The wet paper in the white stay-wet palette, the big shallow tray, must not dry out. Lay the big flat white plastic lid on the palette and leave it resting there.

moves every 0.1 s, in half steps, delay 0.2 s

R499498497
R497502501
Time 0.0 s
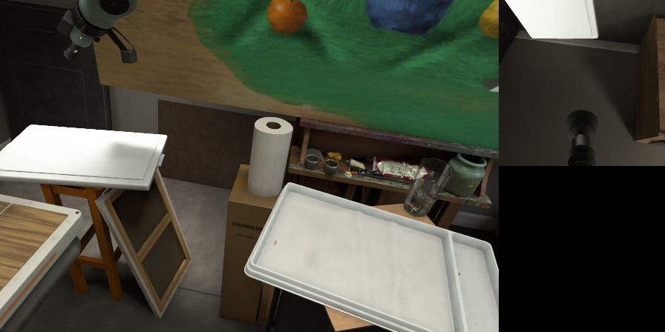C535 R411563427438575525500531405040e422449367

R492510505501500498500
R486526515503502495500
R480542525504502493500
R472558534507504493500
R465572542509504489500
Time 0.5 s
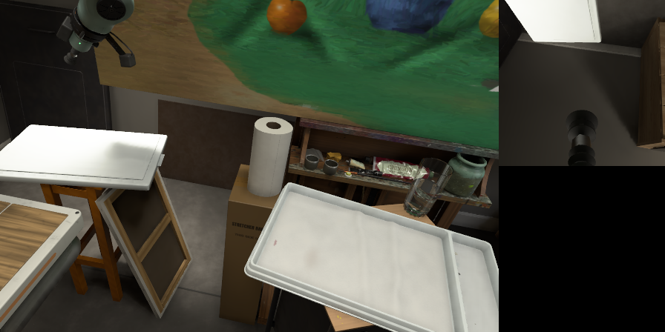C535 R409567430440576526500533405040e422451370

R463578545508504486500
R461580549508506486500
R462582550510506487500
R461584549510504487500
R461582549509504489500
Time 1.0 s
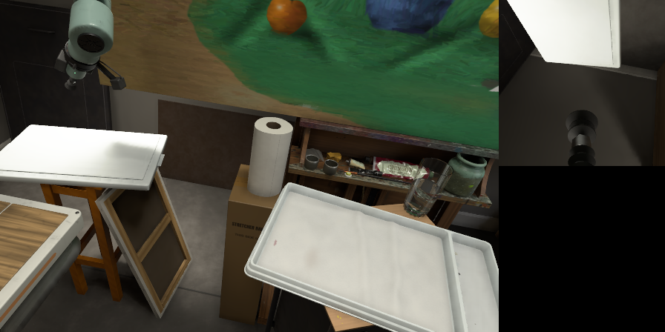C535 R400589443450579534500539408040e424463387

R461582549507504493500
R462582550502504492500
R462582550500502493500
R461580549497500493500
R463580548494500491500
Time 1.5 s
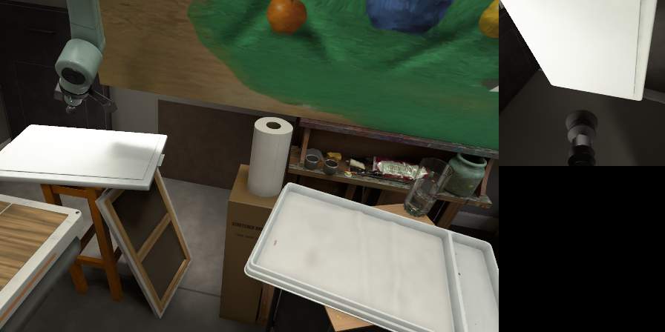C535 R389613457458582539501544410040e428486404

R467572543494502491500
R471558536497502493500
R482540526
R488524516500500496500
R493512507
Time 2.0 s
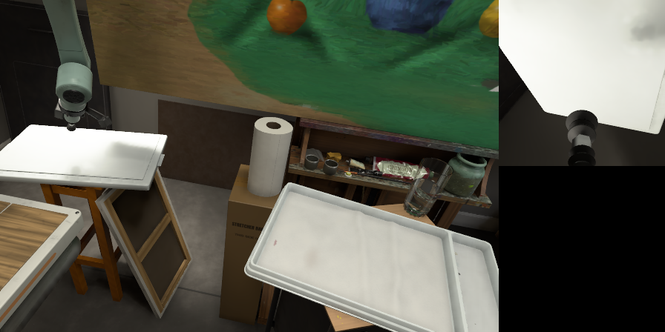C535 R380633469464586536503539408040e409504417

hold
hold
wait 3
R499496497
R502494497
hold
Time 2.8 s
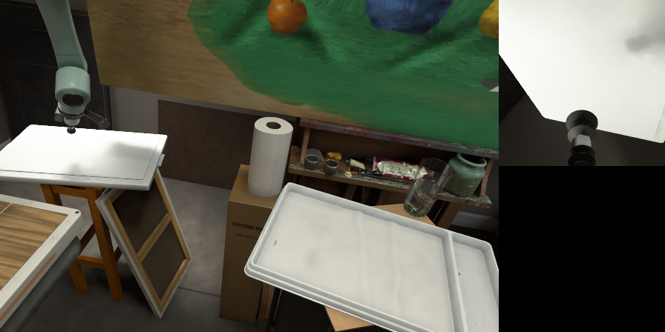C535 R379636471465587536504539408040e405508419

hold
R500502500500500500460
R498514508496500495500
R497528517491502488500
R497540528488502481500
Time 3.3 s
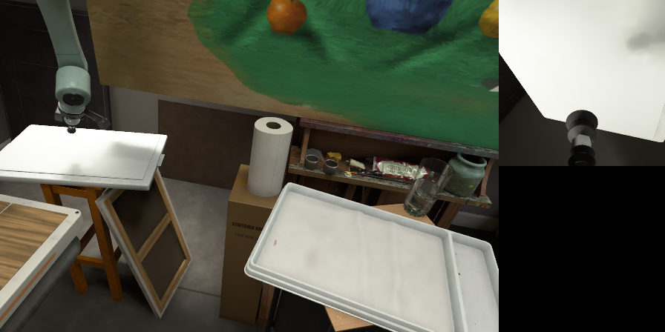C535 R379636471465587536503539408040e405508419

R496548537484502476500
R494546536482502475500
R493544534484502473500
R497544528482502472500
R496544521481502474500
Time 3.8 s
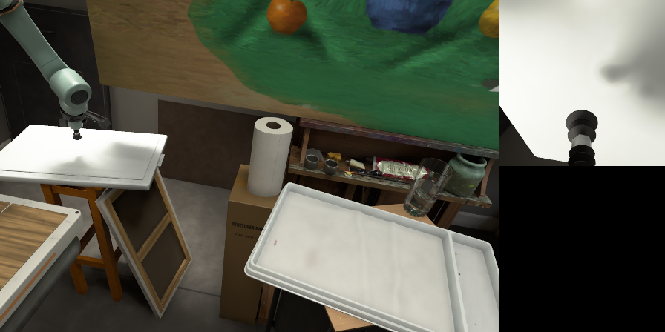C535 R379649480483596522508524403000e366529417

R498538511486500477500
R499532502490500482500
R500526500
R501524498499500497500
R501518498
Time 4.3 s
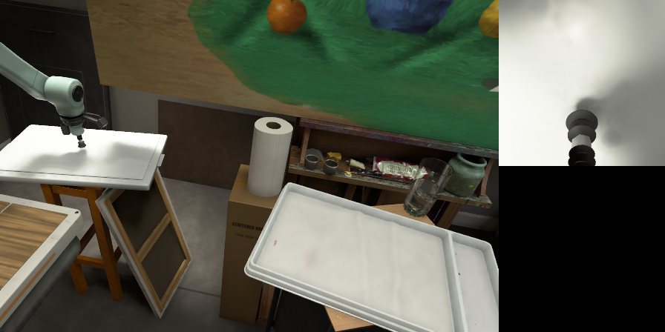C535 R377659484503600508511508401000e356548414

R500512500
R501506498
hold
hold
R499494497
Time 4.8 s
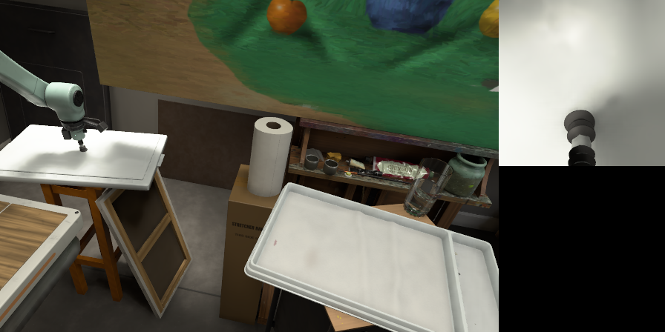C535 R377663485504600508511507401000e356553413

R499482497
R501460498
R501444498
R500442500
R498450499
R499470497
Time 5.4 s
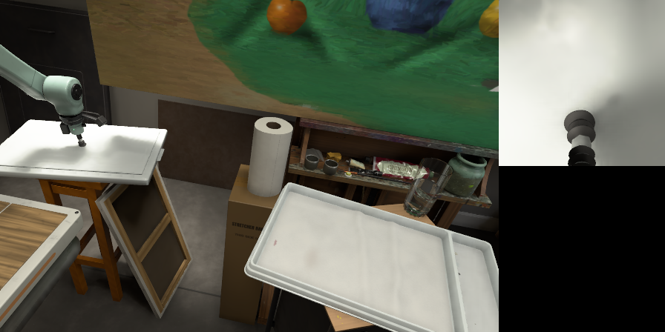C535 R378654484504600508511508401000e355543413

hold
hold
hold
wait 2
R498498499
hold
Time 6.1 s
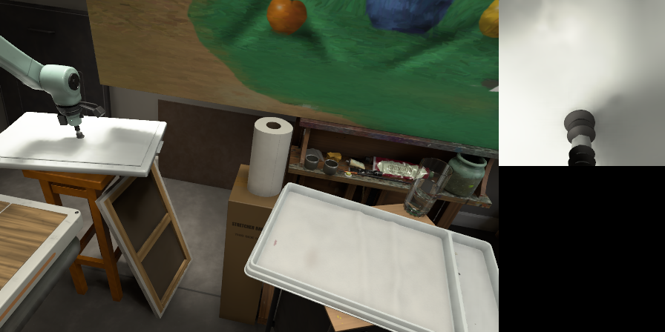C535 R377650484504600508511507401000e354540413

R500496500
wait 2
R504494490500502500500
R511490479
R519482462500504500500
R528476447500506500500e489452491
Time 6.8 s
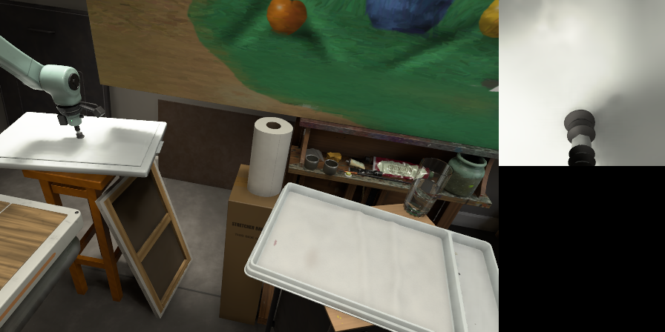C535 R378650484504600508510507401000e354540413

R540470431500506500500
R550466418500506500500
R553464413500508500500
R556464412498508499500
R560464415498508499500
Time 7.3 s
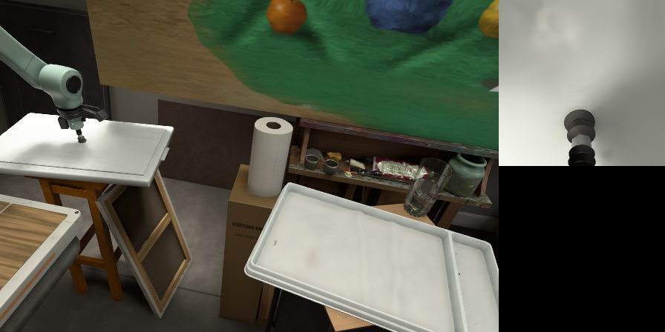C535 R387644468504600508506508401000e354524412

R561464416500508500500
R565466418499508502500
R568468420497508501500
R572468422498508499500
R573468423500508500500
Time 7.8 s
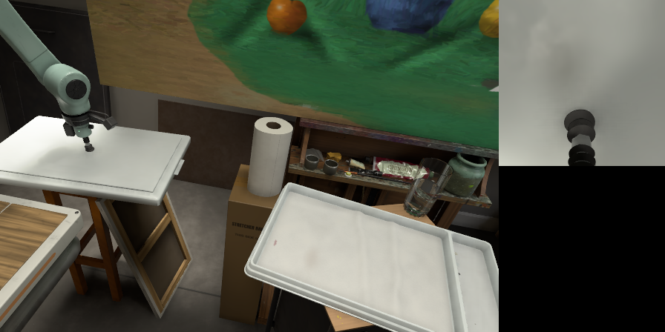C535 R403634444505600508499508400000e366504412

R576470427500506500500
R579472429500506500500
R580474432499508502500
R583474434499508502500
R585476438500506500500
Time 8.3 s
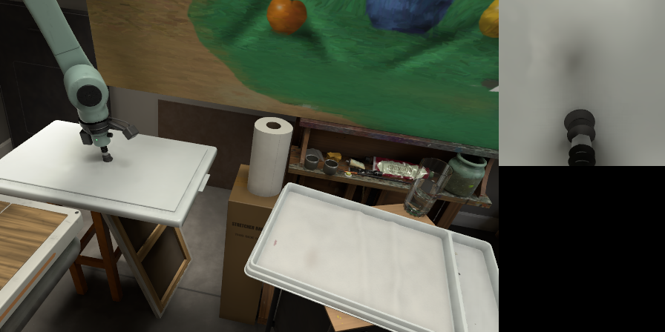C535 R424627423506600507493508401000e394490411

R588478441500506500500
R591480443500506500500
R592482446500506500500
R594482450500506500500e568492469
R595484453500506500500
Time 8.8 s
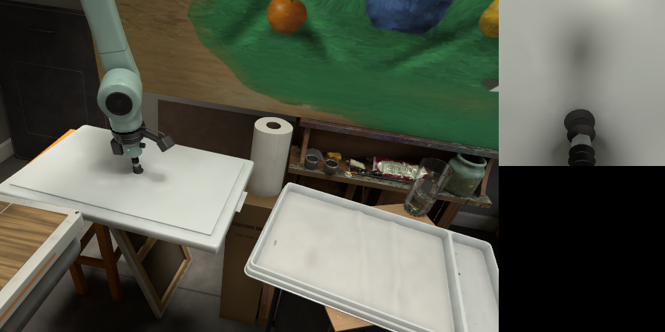C535 R449621406505600507487507401000e425482403

R598486455
R599486458499504497500
R598488459499506497500
R599490462
R602492464500504500500
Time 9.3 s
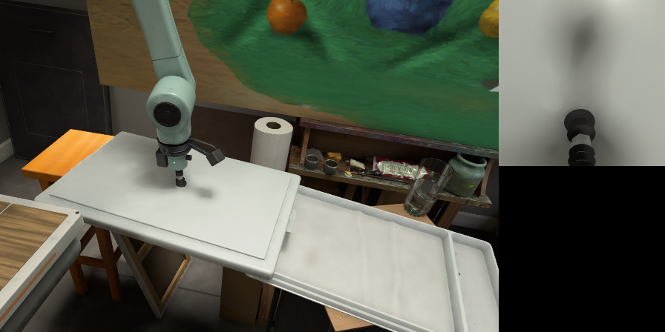C535 R476617394505600506482507402000e443481394

R603494467
R602494469501504498500
R603494470501504498500
R602496471
R604496472500502500500
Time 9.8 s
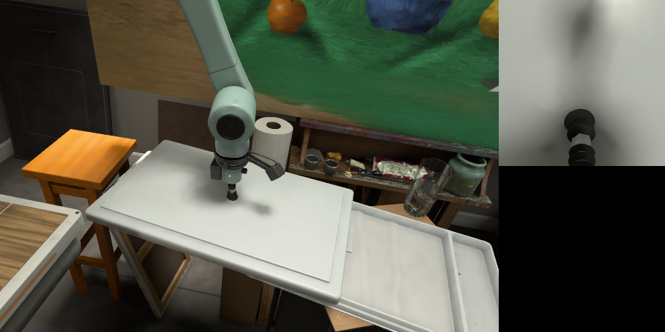C535 R505616384506600506479507403000e458486388

R603498474501504498500
R605500475
R605500475
R604500477500502500500
R604500477
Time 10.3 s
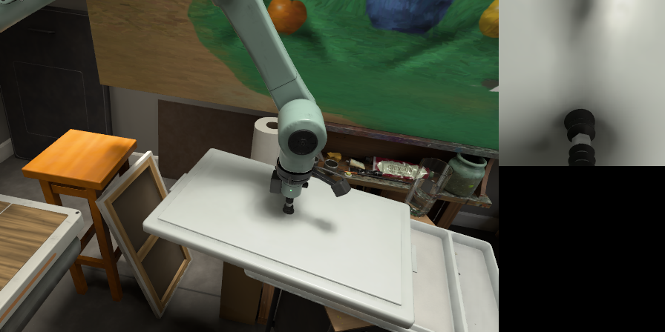C535 R534616377506600506476507403000e472497382

R604500477501502498500e547566473
R601502478e548572468
R597502480499502497500e547572458
R585500480e542568458
R568500485
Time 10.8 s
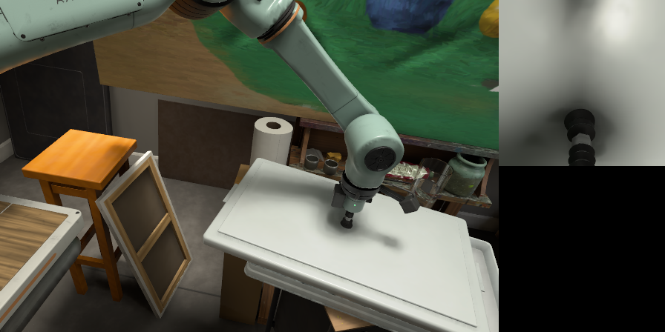C535 R566618370505600505475506404000e488518372

R544498490
R526498492
R511496497
hold
hold
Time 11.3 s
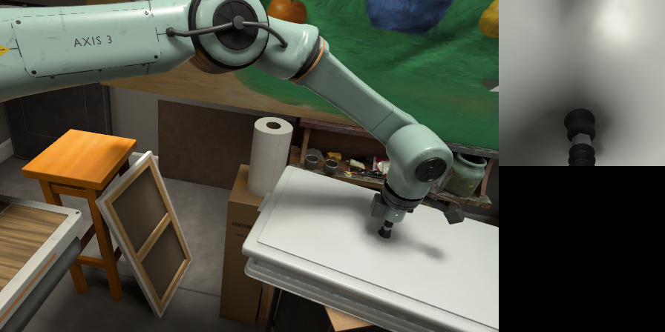C535 R580619367506600505474506404000e494529365

hold
R498496499
R498498499
R501504503503498499500
R502510504504498498500
R499520502505498496500
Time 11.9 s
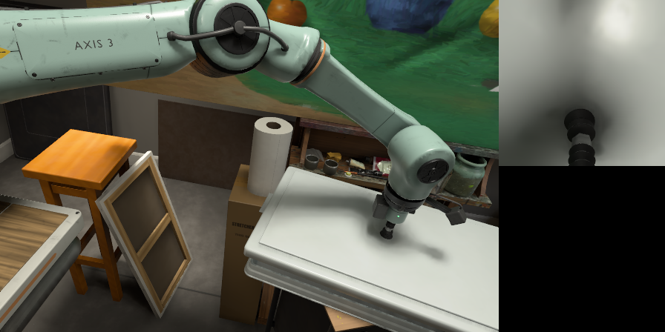C535 R581619367506600505474507404000e494529365

R497526501505498496500
R498522499502500497500
R500516500
R505506503
R511500505
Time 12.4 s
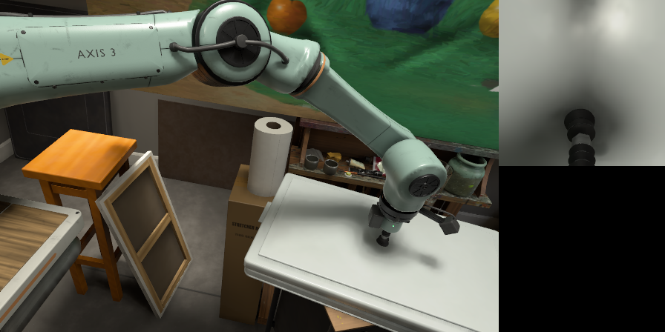C535 R581626367509599508476510404000e495533364

R508504502499500502500
R503510499498500503500
R500512500497500505500
R498512499
R498506499499500502500
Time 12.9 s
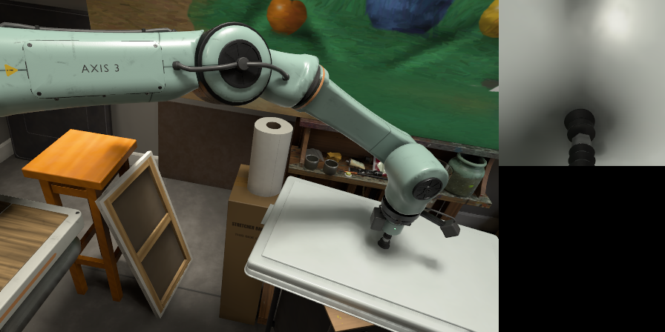C535 R583628368507600507475508403000e495539363

hold
hold
R498502499500500500530
hold
hold
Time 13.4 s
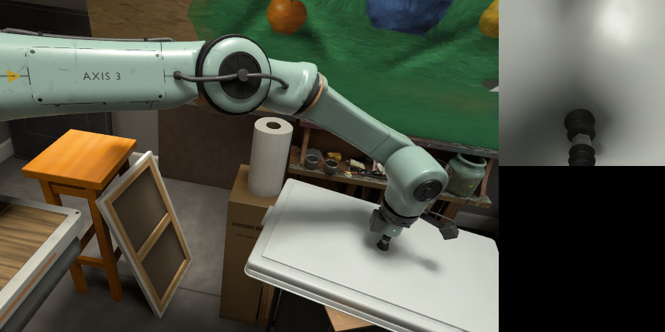C535 R583630368505600506475507403000e496542362

hold
hold
hold
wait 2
R497496498
R497486498
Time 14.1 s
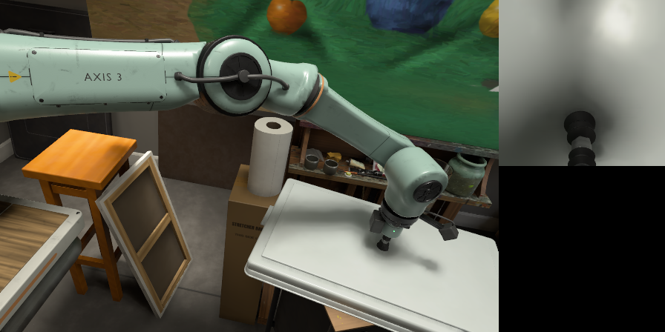C535 R583630368505600506475507403040e496542362

R498472499501500498500
R496454500502500489500
R489442498504500479500
R482436496506500471500
R476434490507502466500
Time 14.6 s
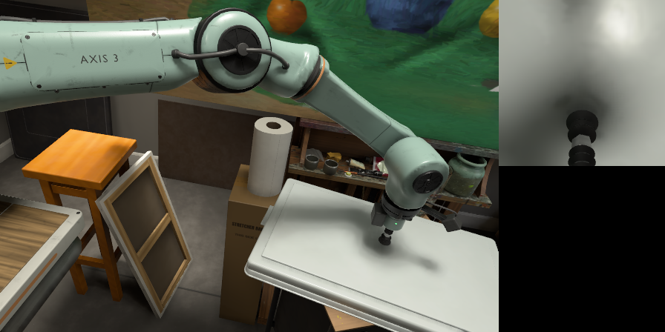C535 R583623368511599507476509403040e495535364

R469434490505502465500
R462438489506502468500
R458446488506500471500
R459454486504500474500
R469466490503502480500
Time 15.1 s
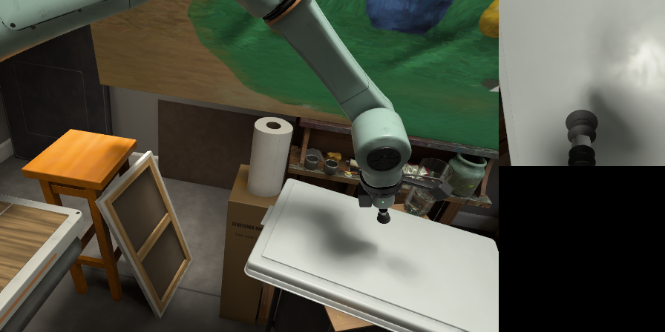C535 R575606366541590512480522405040e485504369

R480478495502500489500
R489488495500500496500
hold
hold
R498498499
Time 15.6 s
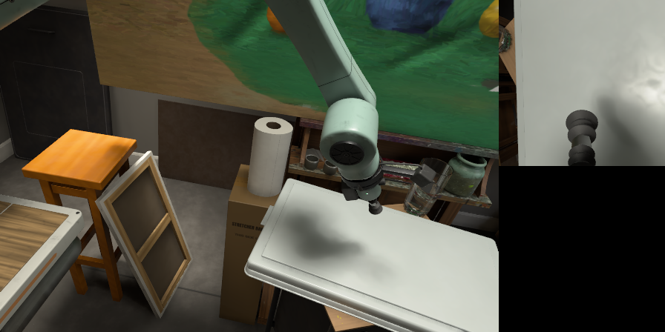C535 R569600365552584514483526405040e481489362

hold
hold
hold
R497496498
hold
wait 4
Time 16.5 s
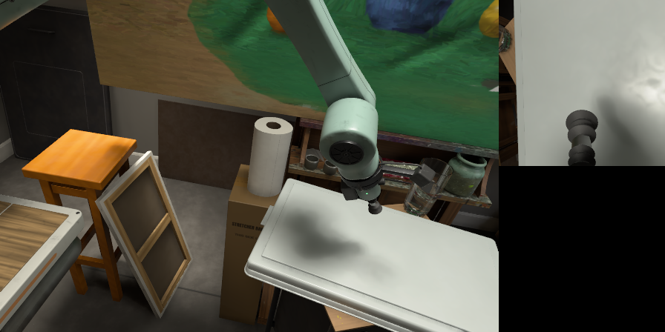C535 R569600365552584514482526405040e481489362

hold
hold
hold
hold
hold
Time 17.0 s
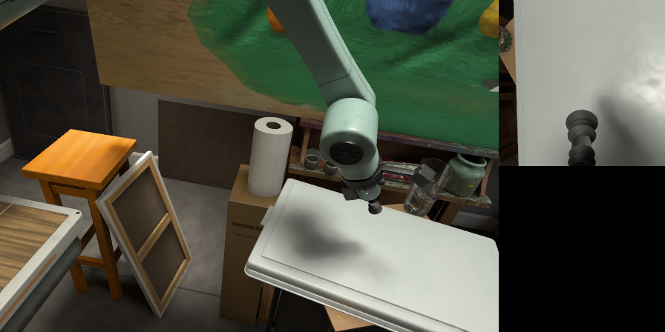C535 R569600365552584514482526405040e481489363

done
